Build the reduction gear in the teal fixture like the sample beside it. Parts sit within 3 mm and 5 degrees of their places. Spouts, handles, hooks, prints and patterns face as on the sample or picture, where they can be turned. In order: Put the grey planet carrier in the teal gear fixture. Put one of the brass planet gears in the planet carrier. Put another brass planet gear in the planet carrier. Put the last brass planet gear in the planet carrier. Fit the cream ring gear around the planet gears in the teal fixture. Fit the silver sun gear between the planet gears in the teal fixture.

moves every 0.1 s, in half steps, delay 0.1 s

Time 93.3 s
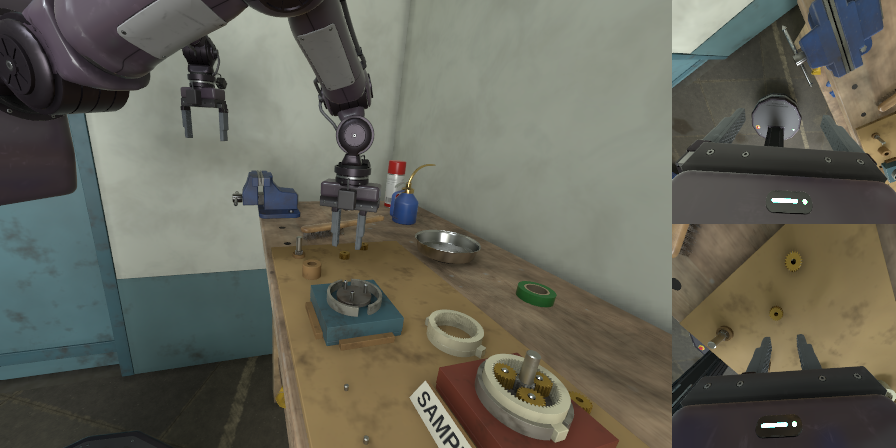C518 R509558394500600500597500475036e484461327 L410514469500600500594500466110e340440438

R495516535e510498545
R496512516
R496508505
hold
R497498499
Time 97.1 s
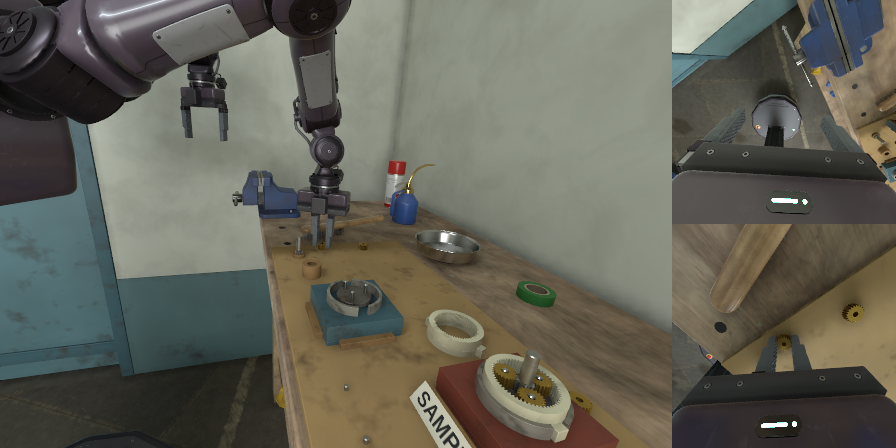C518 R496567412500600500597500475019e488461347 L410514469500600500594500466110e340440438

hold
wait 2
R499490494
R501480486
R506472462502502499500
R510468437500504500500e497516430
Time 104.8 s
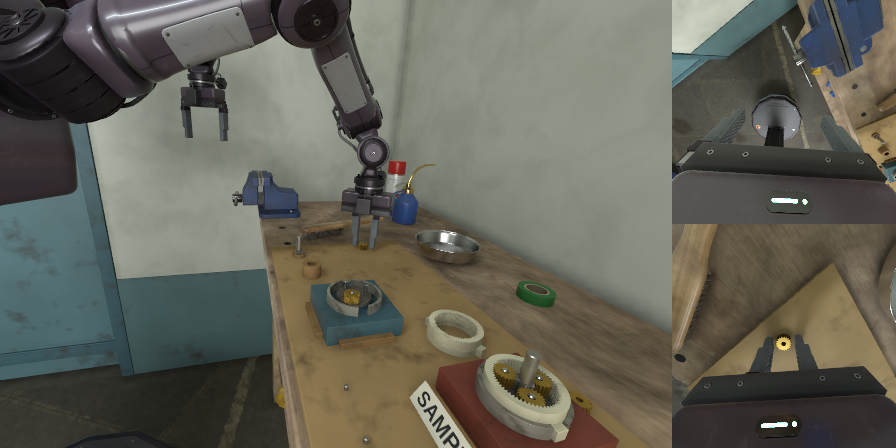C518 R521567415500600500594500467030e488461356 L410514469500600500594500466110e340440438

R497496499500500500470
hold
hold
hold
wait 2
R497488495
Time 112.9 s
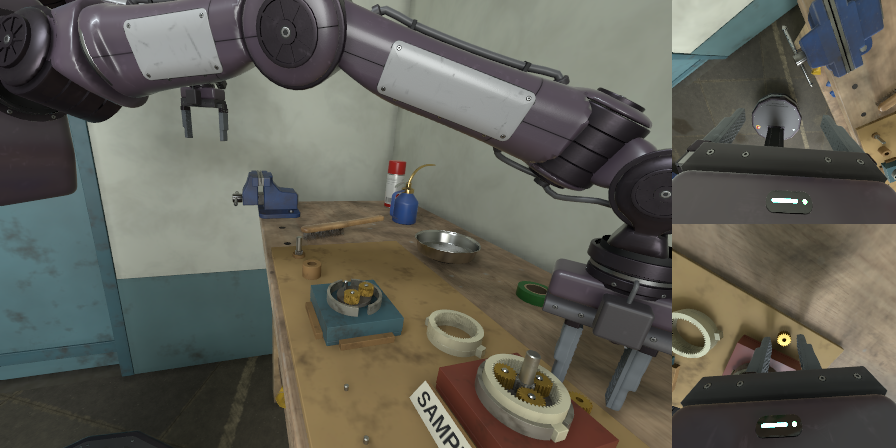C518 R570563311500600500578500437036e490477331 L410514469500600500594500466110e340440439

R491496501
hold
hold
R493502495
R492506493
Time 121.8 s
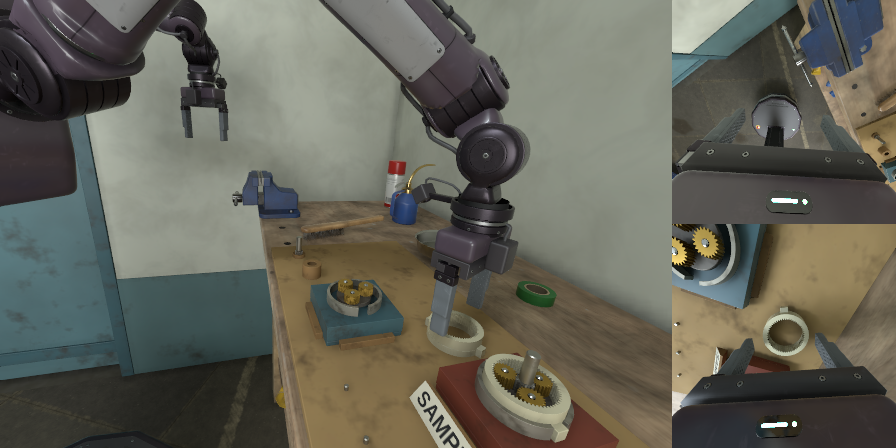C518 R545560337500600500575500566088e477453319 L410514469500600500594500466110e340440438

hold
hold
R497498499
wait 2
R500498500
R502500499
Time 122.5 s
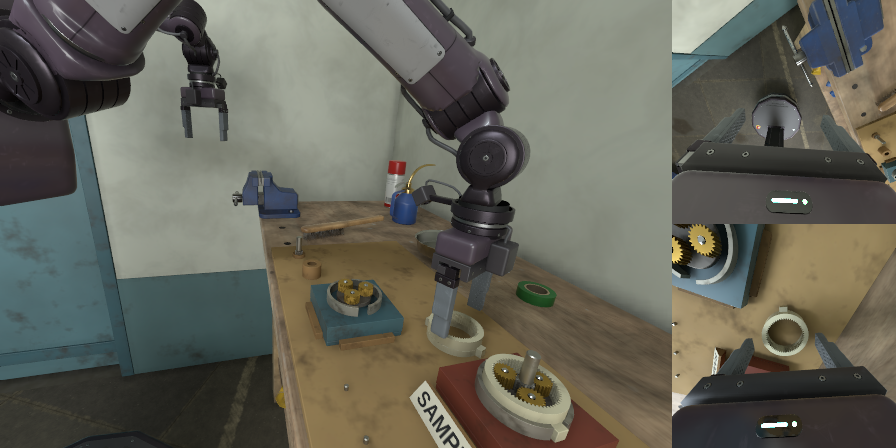C518 R546560337501600500575499566088e478454319 L410514469500600500594500466110e340440438

hold
hold
hold
R495502503
R493506504
R495512503
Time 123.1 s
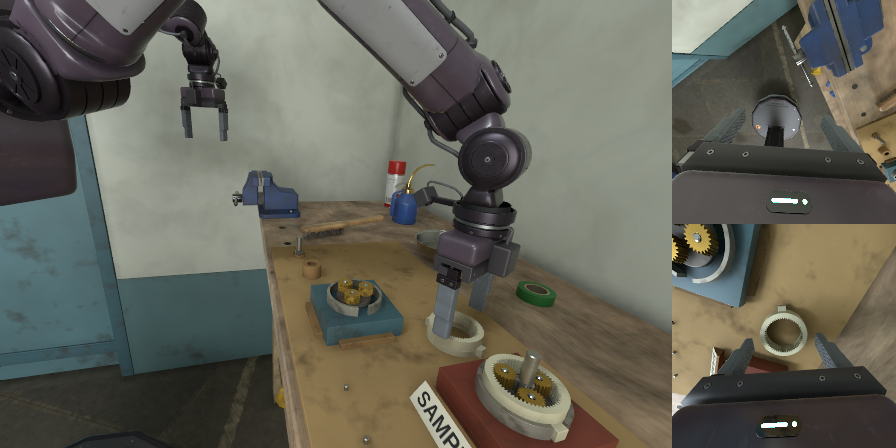C518 R546560337501600500576499566088e478454320 L410514469500600500594500466110e340440438

R496514500500500500493
R497512499
R498508497
R496502498
hold
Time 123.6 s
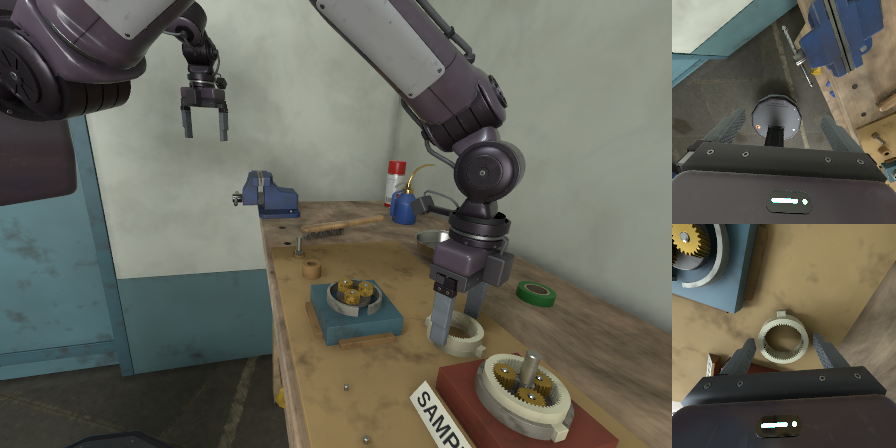C518 R546564338500600500575500566081e479456320 L410514469500600500594500466110e340440438

hold
R497498499500500500460
R497498499500500500460
R497498499500500500460
R497498499500500500490
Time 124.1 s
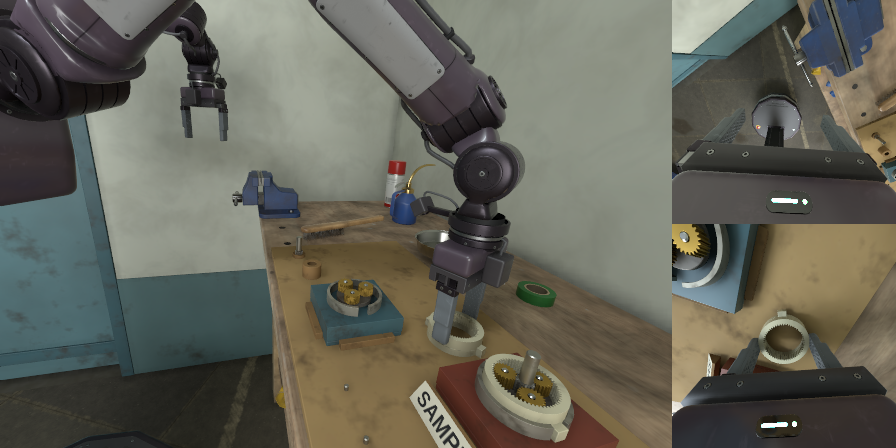C518 R546564338500600500576500566070e479456320 L410514469500600500594500466110e340440438

R497498499500500500490
R497498499500500500490
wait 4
R496486498
R491470501
R472450507500504500500
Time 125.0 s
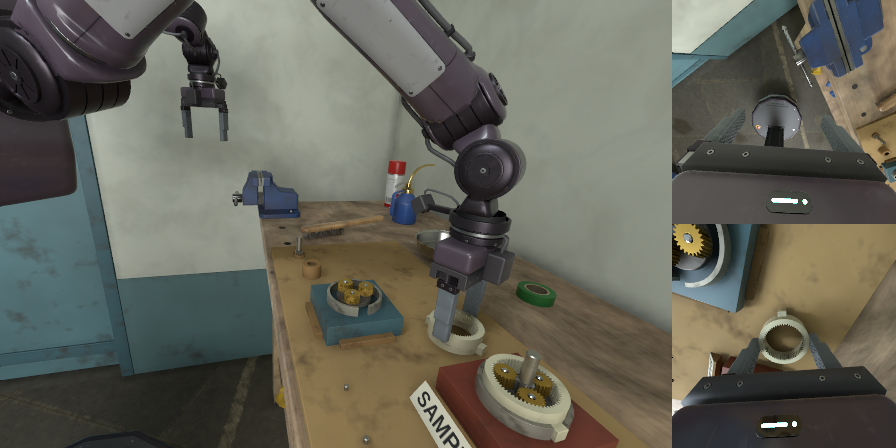C518 R546562338500600500576500566070e479456320 L410514469500600500594500466110e340440438

R450436513500512500500
R423442519500520500500
R404456526500524500500
R398472527500526500500
R404482526501528502500
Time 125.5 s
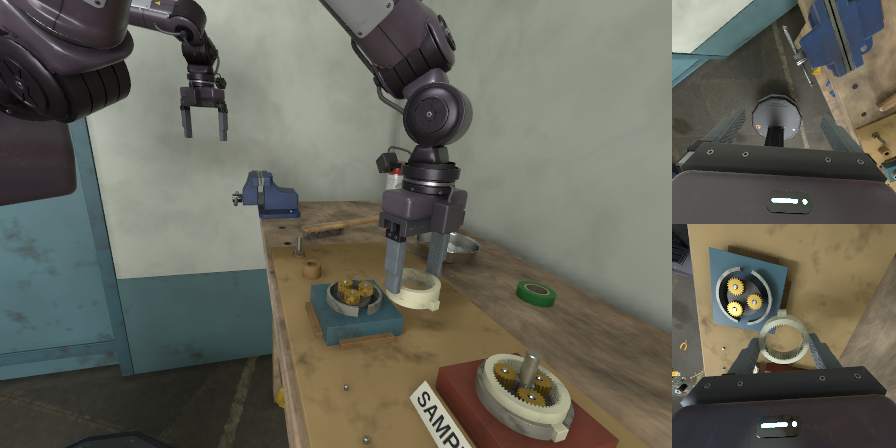C518 R527549343501600500585499553070e467445312 L410514469500600500594500466110e340440438

R421492523501528502500
R438498517501526502500
R462506510501520502500
R480510505500514500500
R491506501500508500500
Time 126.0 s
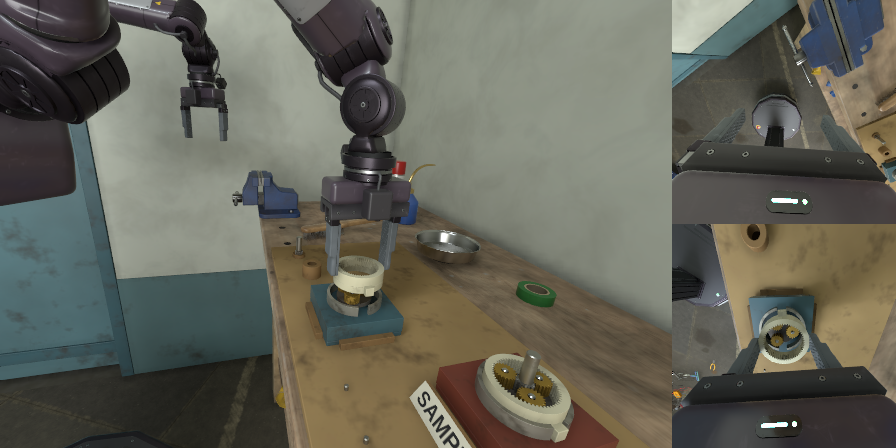C518 R511548347500600500595500532070e458443304 L410514469500600500594500466110e340440438

hold
R497498499
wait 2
R497500499
R497502499
R496506498
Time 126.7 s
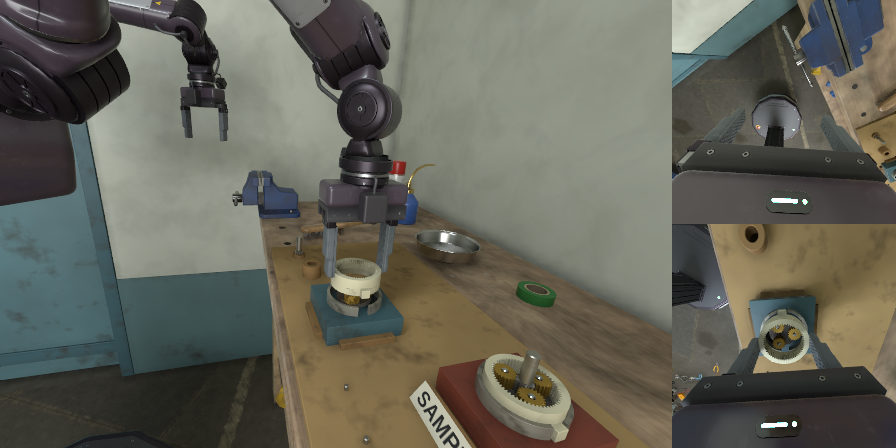C518 R510549348500600500595500530070e459444304 L410514469500600500594500466110e340440438

R496508498
R497508499
R499508498
R499508498
R497508499
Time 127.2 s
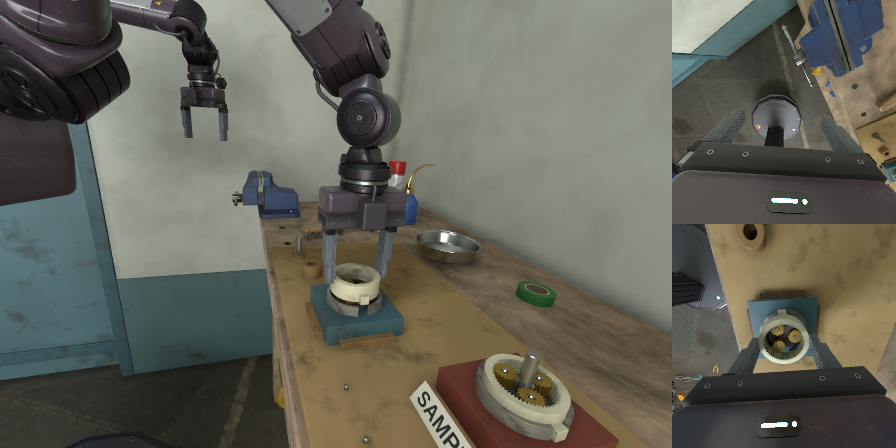C518 R510552347500600500595500530070e460445304 L410514469500600500594500466110e340440438

R497508499
R497510499
R496510498
R496508498
R497508499
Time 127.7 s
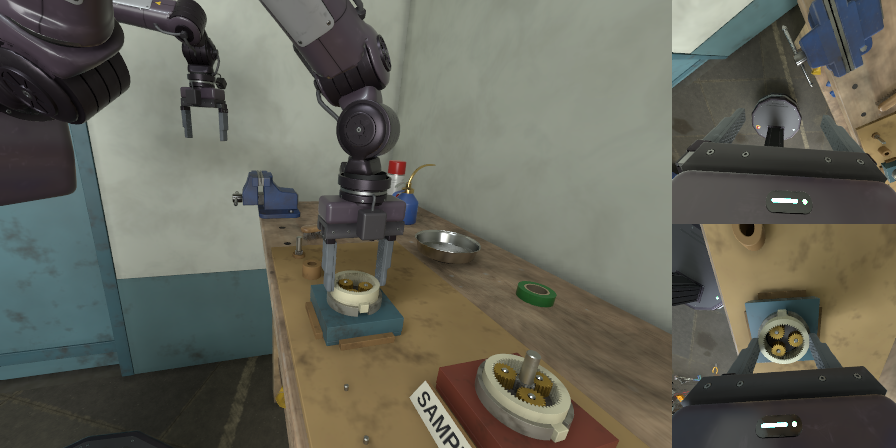C518 R510555347500600500595500530070e461446304 L410514469500600500594500466110e340440438

R497508499
hold
hold
hold
R499498498
hold
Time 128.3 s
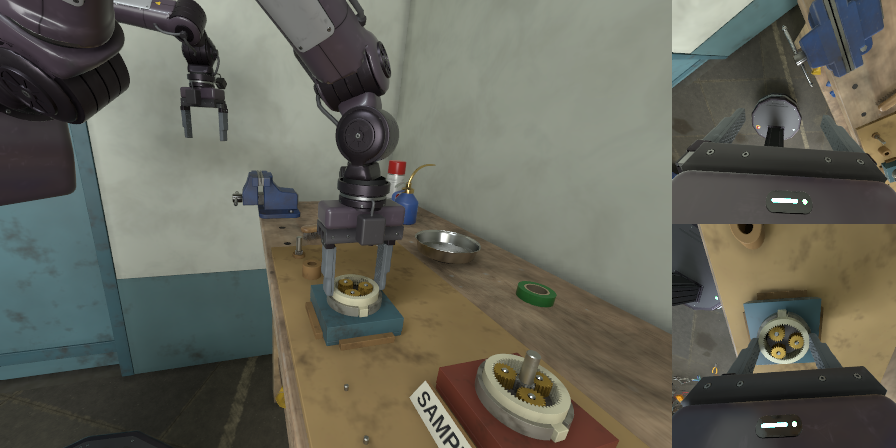C518 R510556348500600500595500530070e462446304 L410514469500600500594500466110e340440438

R497498499
hold
R497498499500500500511
hold
hold
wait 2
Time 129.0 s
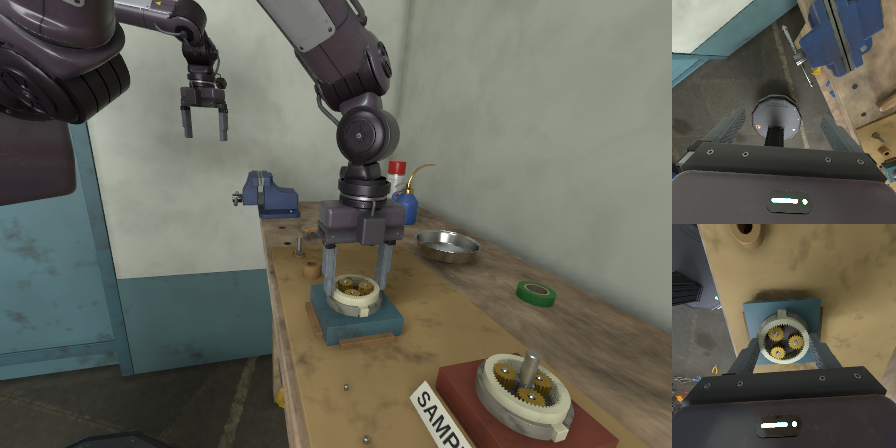C518 R511556348500600500595500530077e462446305 L410514469500600500594500466110e340440438

hold
hold
R496492500
R494484501
R487480517
R477480541500500500460
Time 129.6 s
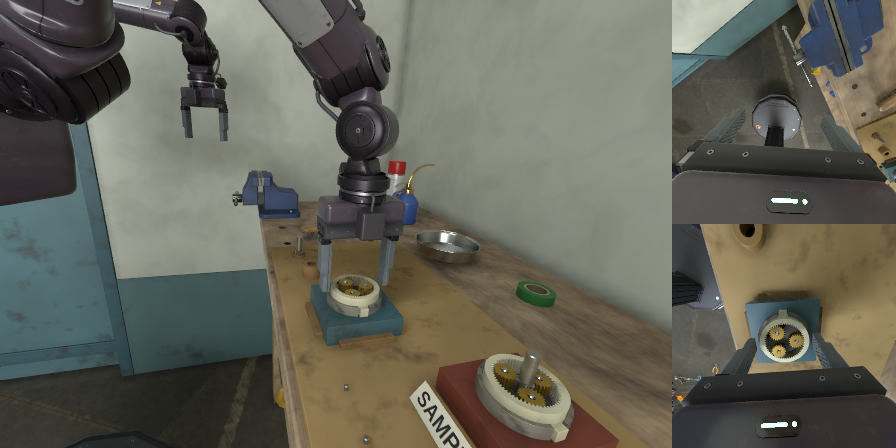C518 R510554348500600500595500530081e461446304 L410514469500600500594500466110e340440438

R466484566500500500460
R459488581500500500460
R454492589
R452496593
R452498593500500500460
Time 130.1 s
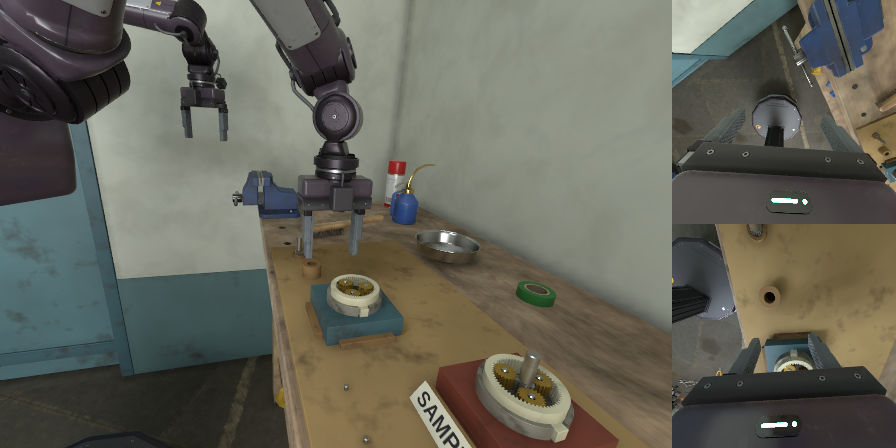C518 R500551369500600500595500530061e466448308 L410514469500600500594500466110e340440438

R452498593
R454500589e555534558
R458502582e542510568
R463506568e533508564
R469506555e526508552
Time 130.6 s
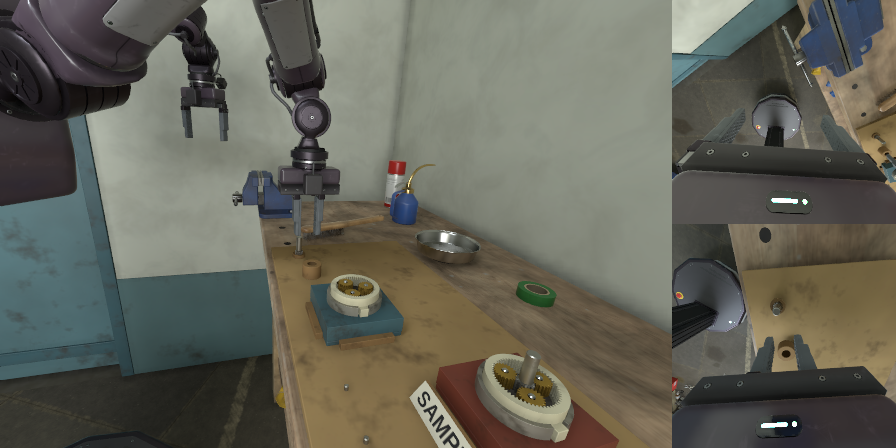C518 R488552393500600499595500530028e480456322 L410514469500600500594500466110e340440438

R481508534e514500540
R489510518e506492527
R494506506e502494515
hold
hold
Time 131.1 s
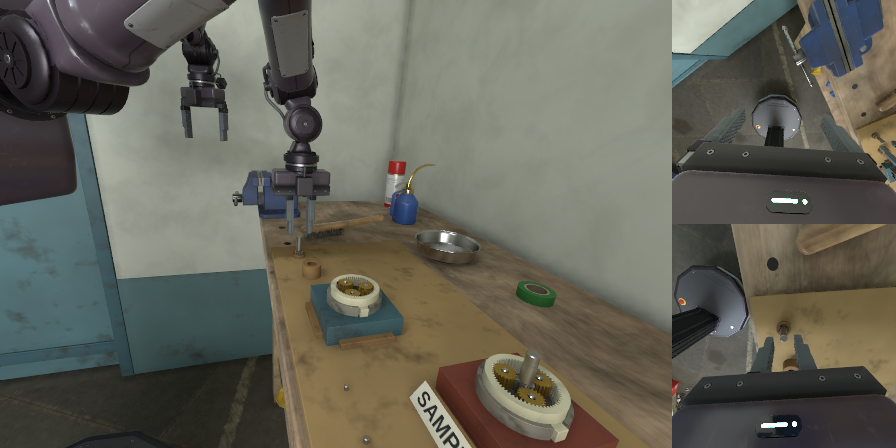C518 R484554400500600500595500530028e483456331 L410514469500600500594500466110e340440438

R499498498
hold
R497500499
R496506498
R496514498
R498522497
R499524498502500499493
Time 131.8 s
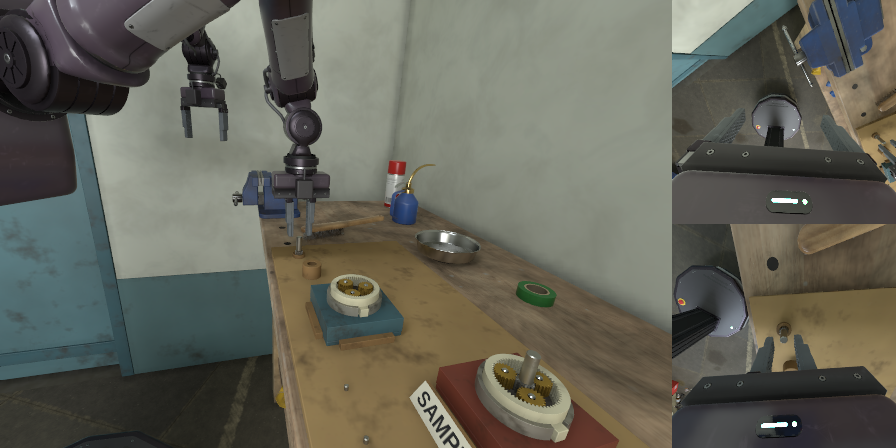C518 R484556400500600500595500530028e484456331 L410514469500600500594500466110e340440438

R497518499
R497510499
hold
hold
R496498498500498500479
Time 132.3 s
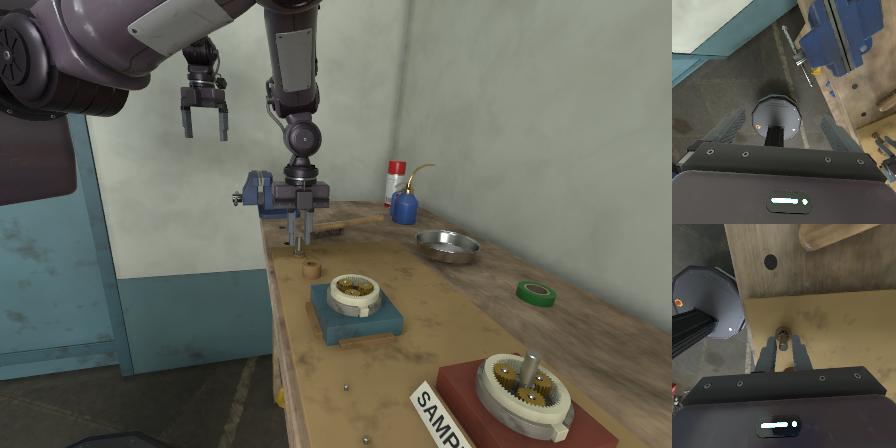C518 R484561400500600500595500530021e485459332 L410514469500600500594500466110e340440438

hold
hold
hold
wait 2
R499486498
R498474497
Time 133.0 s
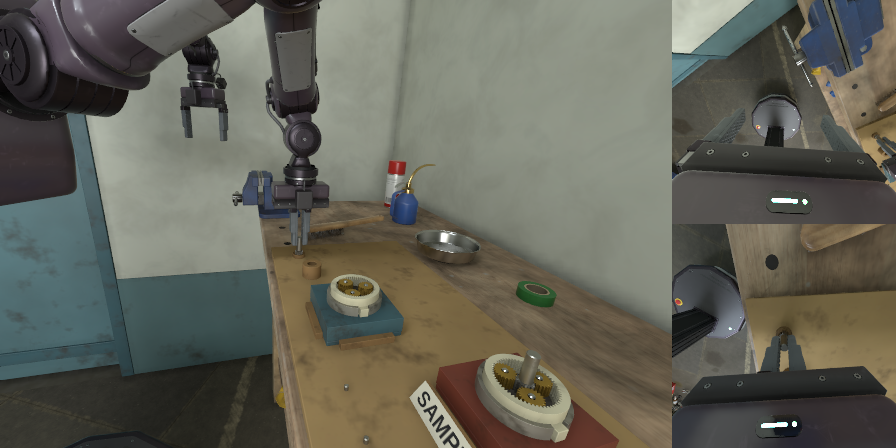C518 R484561400500600500595500531011e485459332 L410514469500600500594500466110e340440438

R499462494
R502456487
R513460467
R524468442
R534474423e456462447
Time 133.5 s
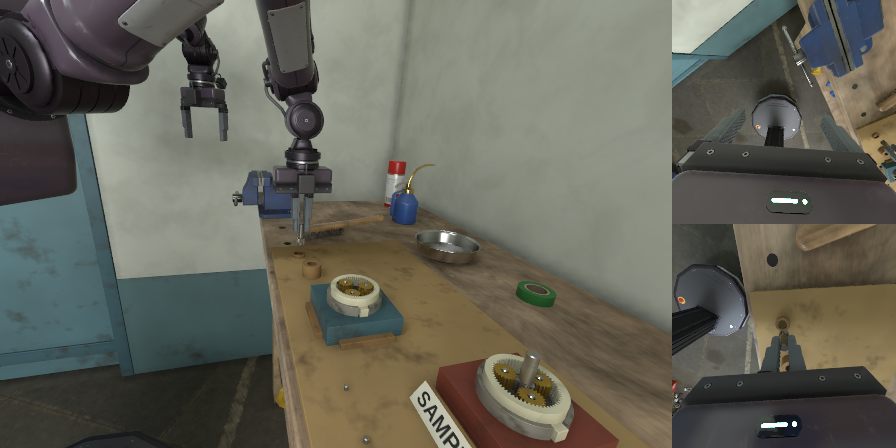C518 R486552397500600500595500531011e481454327 L410514469500600500594500466110e340440438

R540480410e446456450
R543482406
R541484407499502498500
R541484407
R541486407
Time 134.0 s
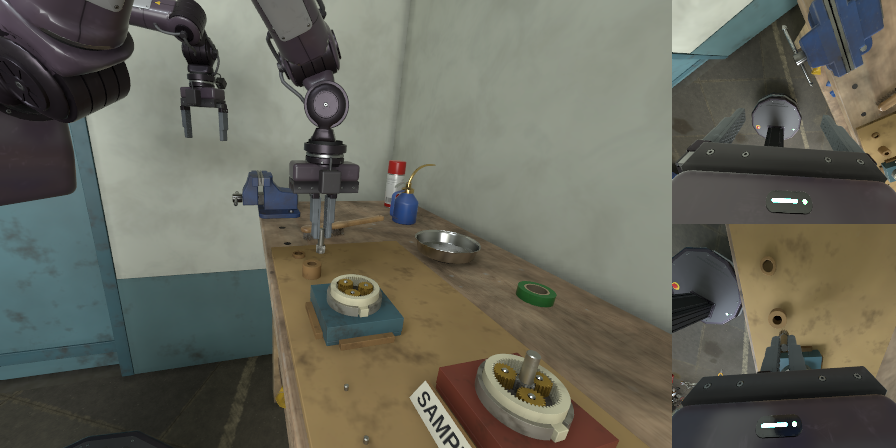C518 R498547373500600501595500530011e466444312 L410514469500600500594500466110e340440438

R538488413e472500472
R534492423e483510475
R528496437
R520500451
R511506471
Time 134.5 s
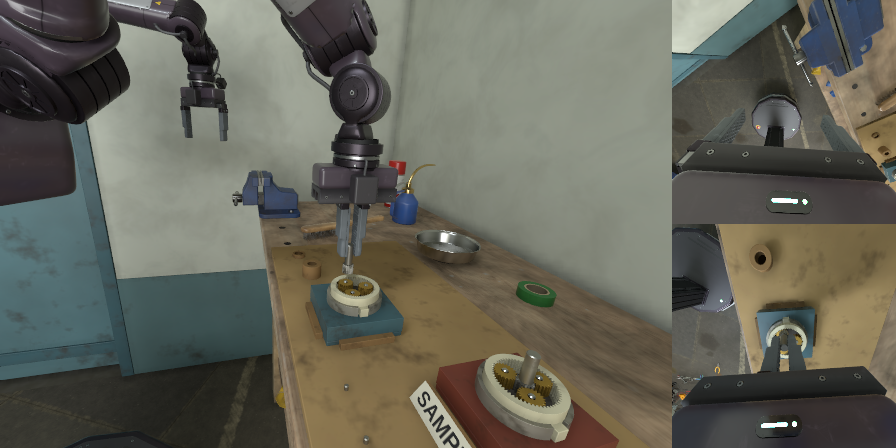C518 R509545352500600500595500530011e457442304 L410514469500600500594500466110e340440438

R504508486
R500504496
hold
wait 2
R496500498
R496504498
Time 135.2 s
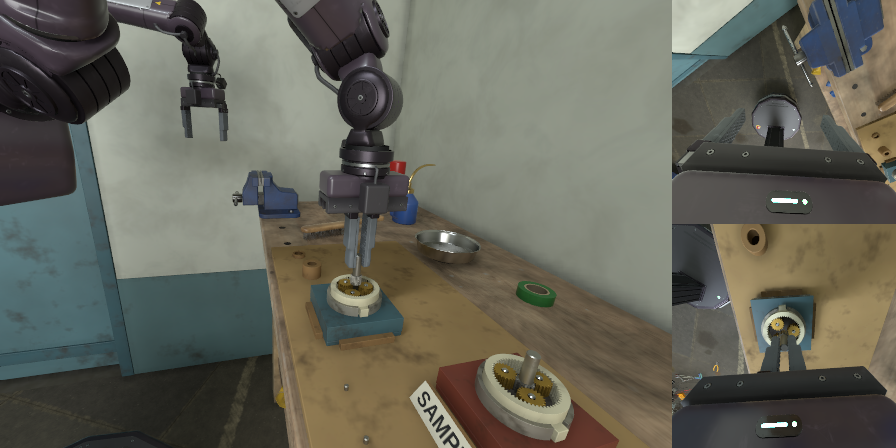C518 R511546348501600500595500530011e457442304 L410514469500600500594500466110e340440438

R497506499
R497506499
R497506499
R497506499
R497506499
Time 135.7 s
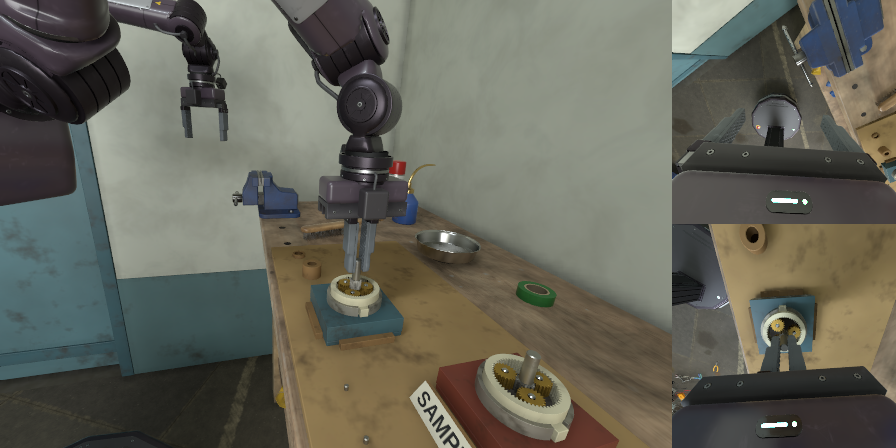C518 R510548348500600500595500530011e458443304 L410514469500600500594500466110e340440438

R497508499
R496508498
R496506498
R497502499
hold
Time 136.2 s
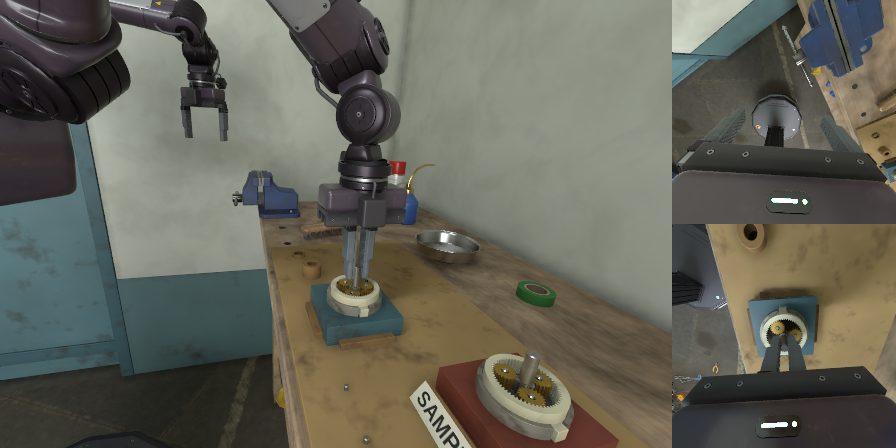C518 R510551347500600500595500530011e459444304 L410514469500600500594500466110e340440438

hold
R497498499500500500511
hold
hold
hold
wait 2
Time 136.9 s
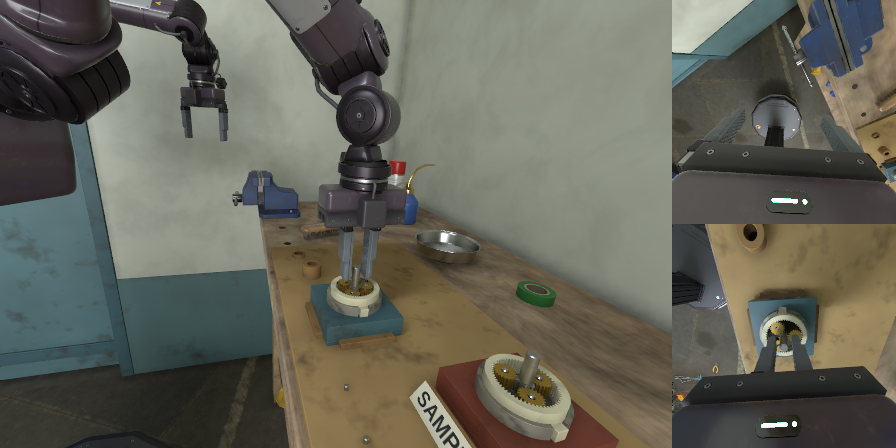C518 R510551348500600500595500530022e459444304 L410514469500600500594500466110e340440438

R496498498500500500514
R496490498
R497478499500500500540
R497458499500500500540e491494496
R493442500500500500531e486504483
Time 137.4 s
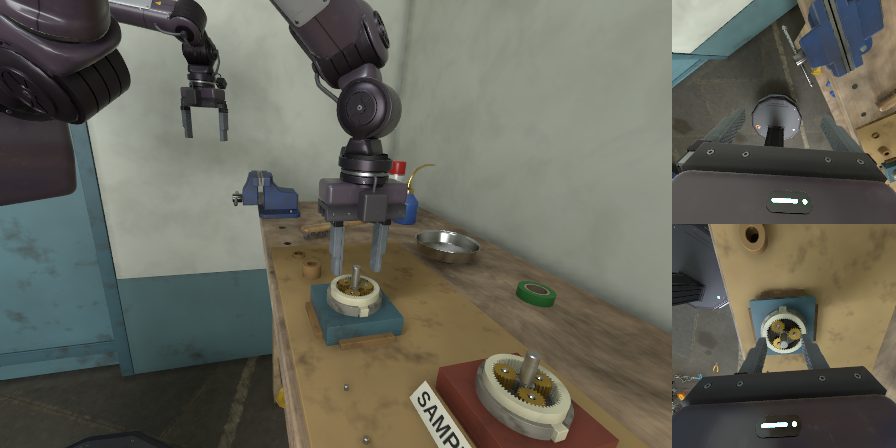C518 R510548348500600500595500530057e458443304 L410514469500600500594500466110e340440438

R478436499e480516470
R460438498e471510470
R446450499e464498477
R440464500
R447476501
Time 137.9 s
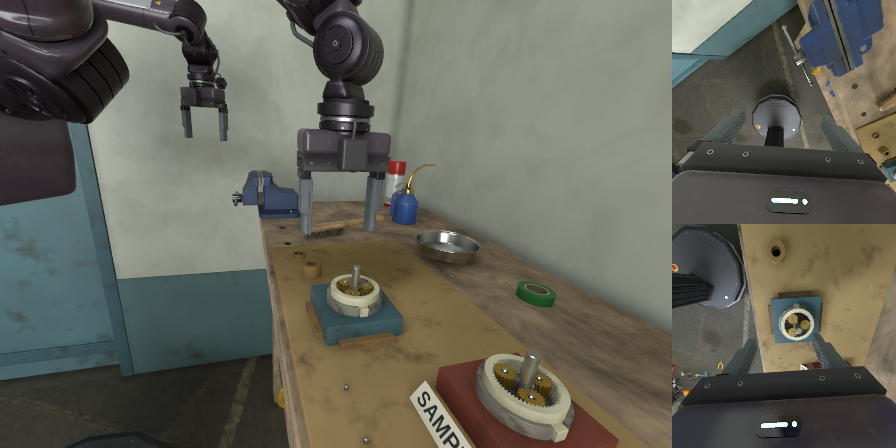C518 R501533347501600500595499530080e450444297 L410514469500600500594500466110e340440438

R456486500
R469492499e490512487
R481494499e501514490
Re505508497
hold
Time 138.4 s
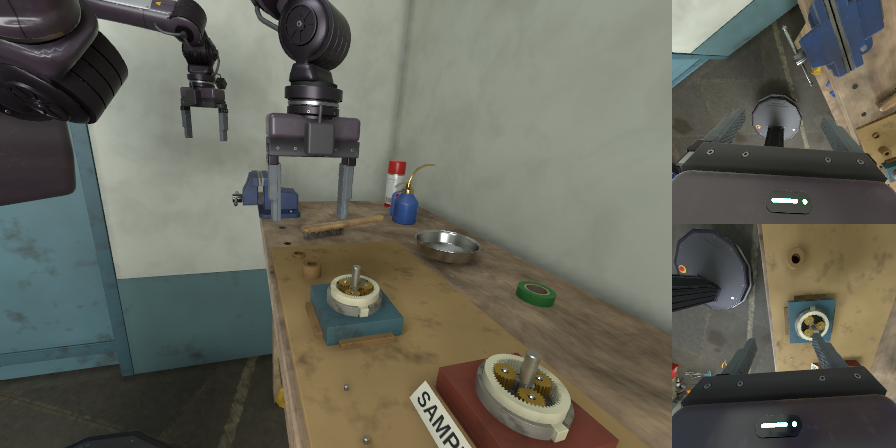C518 R493530347500600500595500530080e444446292 L410514469500600500594500466110e340440438

hold
hold
hold
hold
hold
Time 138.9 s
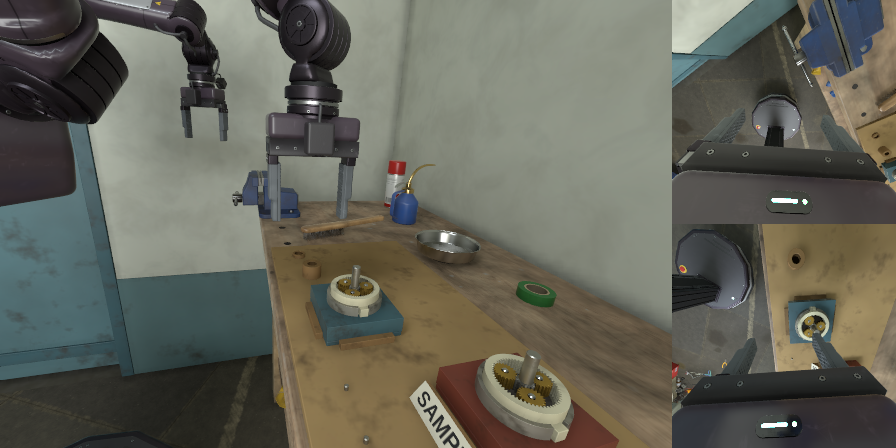C518 R493530348500600500595500530080e444446292 L410514469500600500594500466110e340440438

hold
hold
hold
R496498498
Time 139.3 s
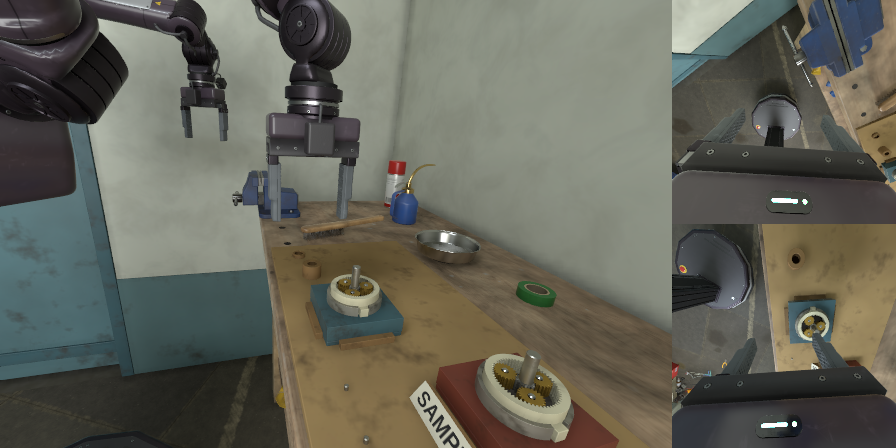C518 R493530348500600500595500530080e444446292 L410514469500600500594500466110e340440438

done
